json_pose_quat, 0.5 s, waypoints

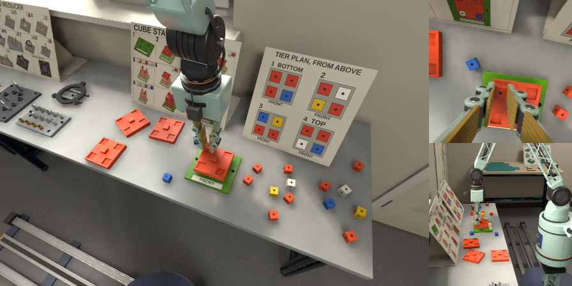R 593 -24 76, 0 0 -100, 0 -100 0, 21. Camera 247 -213 619, 53 26 -81, 38 -92 -4
{"arm": {"position": [0.593, -0.024, 0.076], "rotation": [0.001, -1.000, -0.001, 0.000], "gripper": 0.021}}

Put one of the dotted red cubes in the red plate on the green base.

{"arm": {"position": [0.592, -0.024, 0.071], "rotation": [0.001, -1.000, -0.001, -0.001], "gripper": 0.034}}
